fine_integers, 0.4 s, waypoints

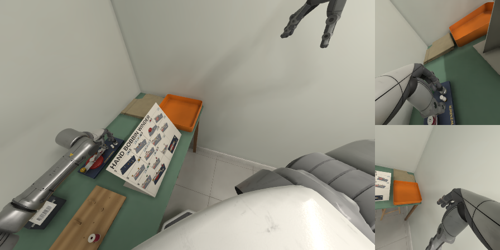R 384 -583 615, 0 0 -100, 100 0 0, 104, tips 9 -10 133, 25 112 135, 7 113 135, -11 113 131. L 695 201 101, 1 0 -100, -91 42 -1, 38, tips 14 -24 134, 25 -78 136, 7 -79 135, -11 -44 70. Base. Camera 125 -37 736, 58 -29 -76, -45 -90 0
38408,-58336,61508,-22192,-22190,7,10370,876,-997,13307,2490,11225,13492,653,11268,13534,-1139,11308,13135,69524,20128,10100,-16813,26438,-42,3806,1422,-2400,13394,2529,-7784,13563,689,-7868,13535,-1065,-4352,7037,0,0,0

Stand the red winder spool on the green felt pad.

38331,-58378,61523,-22198,-22190,2,10370,877,-993,13308,2491,11221,13493,654,11266,13535,-1140,11305,13136,53623,24626,11466,-16329,26841,-20,3795,1442,-2422,13395,2515,-7765,13564,696,-7835,13540,-1064,-4360,7071,-3,-9,-7
